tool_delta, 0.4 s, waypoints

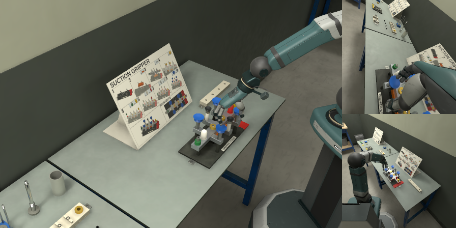R 271 909 1129, 15 99 2, -98 15 -10, 58, tips 15 10 124, 24 84 126, 6 83 126. Base. Camera 1906, 3 62 78, 100 -5 0

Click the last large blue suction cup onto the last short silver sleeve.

R475488443493501506502t500499500i500501500m500501500 B500500500
